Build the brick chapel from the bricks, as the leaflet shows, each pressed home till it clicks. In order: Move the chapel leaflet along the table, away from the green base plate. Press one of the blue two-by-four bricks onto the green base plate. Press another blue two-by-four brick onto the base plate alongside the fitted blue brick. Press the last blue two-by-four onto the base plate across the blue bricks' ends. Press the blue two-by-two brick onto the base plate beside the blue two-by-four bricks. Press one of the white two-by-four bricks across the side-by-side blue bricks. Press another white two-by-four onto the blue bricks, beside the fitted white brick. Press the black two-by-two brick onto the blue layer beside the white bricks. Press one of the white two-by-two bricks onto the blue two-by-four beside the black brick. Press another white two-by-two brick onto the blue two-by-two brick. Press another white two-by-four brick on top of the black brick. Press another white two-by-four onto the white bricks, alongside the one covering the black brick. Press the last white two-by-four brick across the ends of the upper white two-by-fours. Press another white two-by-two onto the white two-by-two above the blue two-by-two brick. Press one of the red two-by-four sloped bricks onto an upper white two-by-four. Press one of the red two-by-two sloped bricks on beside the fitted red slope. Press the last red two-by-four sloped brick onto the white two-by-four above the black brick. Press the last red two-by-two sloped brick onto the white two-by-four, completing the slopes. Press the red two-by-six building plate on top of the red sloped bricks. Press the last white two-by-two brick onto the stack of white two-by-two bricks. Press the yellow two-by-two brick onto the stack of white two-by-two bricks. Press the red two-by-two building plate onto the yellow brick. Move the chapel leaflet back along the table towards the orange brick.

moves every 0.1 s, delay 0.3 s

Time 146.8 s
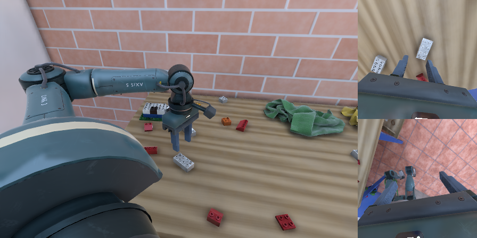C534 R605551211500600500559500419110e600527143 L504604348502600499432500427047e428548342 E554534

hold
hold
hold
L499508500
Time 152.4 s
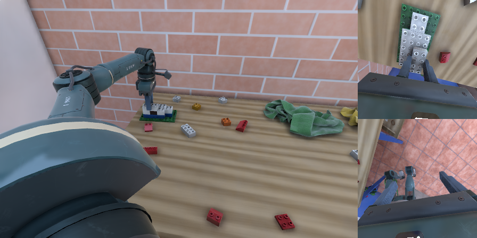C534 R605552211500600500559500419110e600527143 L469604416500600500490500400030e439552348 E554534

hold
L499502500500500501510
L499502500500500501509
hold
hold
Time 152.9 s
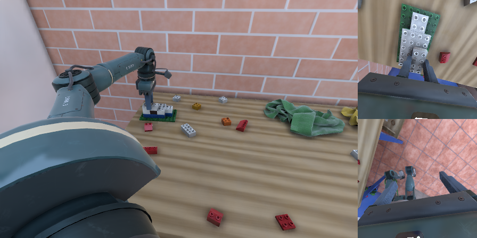C534 R605551211500600500559500419110e600527143 L469604416500600500491500400030e439552347 E554534

L502491499500499500500
L505477497499497500500
L515474490500492500540
L531484479500486500500
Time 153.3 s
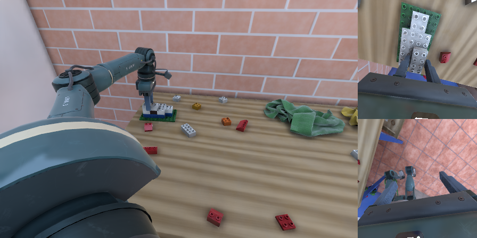C534 R605551211500600500559500419110e600527142 L469605416499600500491500400039e438552347 E554534

L542497471500483500500
L545506468500482500500
L545509468499482499500
L545510468499482499500
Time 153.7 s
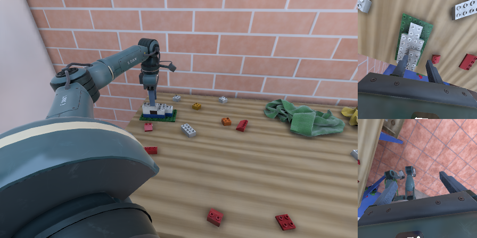C534 R605551211500600500559500419110e600527142 L479596409499600500506500400056e438551347 E554534

L544511470500482500500
L541514472500483500500
L532517478500486499500
L518519487499490499500
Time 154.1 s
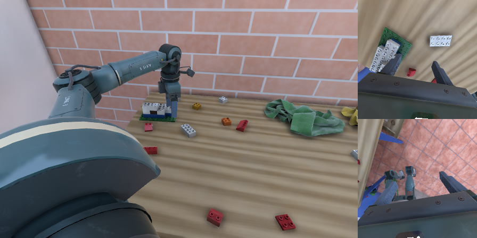C534 R605551211500600500559500419110e600527142 L498600395499600500532500405079e441553348 E554534

L508515495499494500500
L502507499
hold
hold
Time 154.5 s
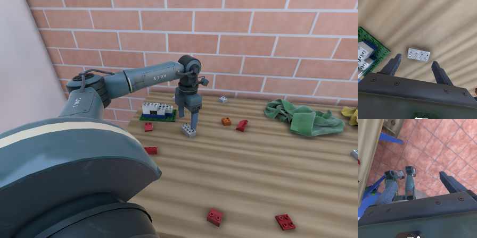C534 R605551211500600500559500419110e600527142 L510607387500600500549500413079e445556350 E554534

hold
L500509501
L501516501501501499500
L500518501e499500500
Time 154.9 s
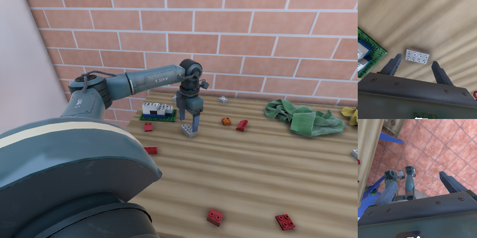C534 R605551211500600500559500419110e600527142 L510608387500600500550500413079e445556350 E554534

L500514501500501500500e500499500
L500507500
hold
L500500500
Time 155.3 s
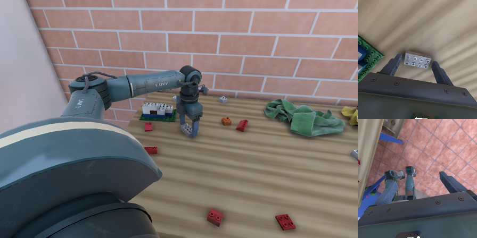C534 R605551211500600500559500419110e600527142 L510615388500600500549500413079e445556350 E554534

L500500500500500500460
L500500500500500500460
L500500500500500500460
L500500500500500500460
L500500500500500500490
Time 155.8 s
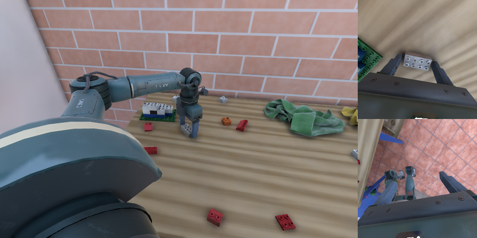C534 R605551211500600500559500419110e600527142 L510615387500600500549500413079e445556350 E554534

L500500500500500500490
L500500500500500500490
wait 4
L497487503500495500500
L493474506500489500500
L486471513500485500500
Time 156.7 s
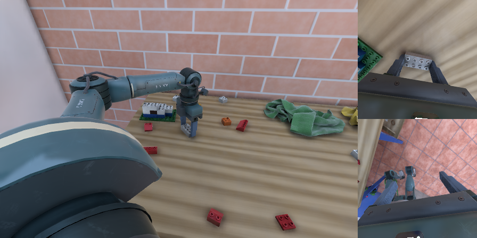C534 R605551211500600500559500419110e600527142 L510615387500600500549500413062e445556350 E554534

L479475519500483500500
L474480523500482500500
L472484525500482500500
L471487527500482500500
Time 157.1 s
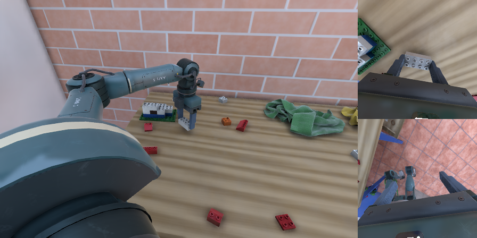C534 R605551211500600500559500419110e600527143 L507607391500600500560500420062e444554349 E554534

L471490527500483500500
L471490526500483500500
L470490526500482500500
L470491527501482500500
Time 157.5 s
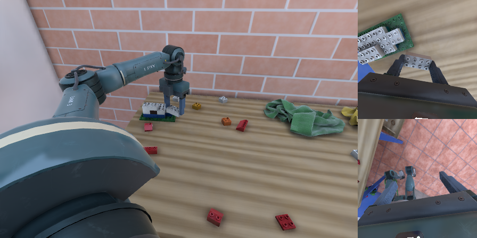C534 R605551211500600500559500419110e600527142 L493599403501600500582499442062e442552349 E554534

L471491527501482501500
L471494526500483501500
L473499525500484500500
L481507517501487500500
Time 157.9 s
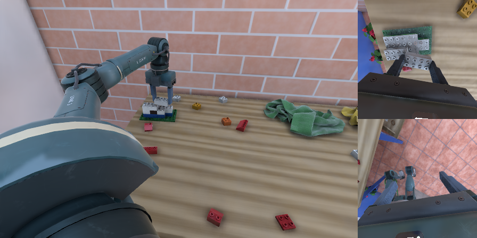C534 R605551211500600500559500419110e600527142 L482595413501600500593499463062e443551349 E554534

L490512509501491501500
L496509504
L500503502500499500500
hold
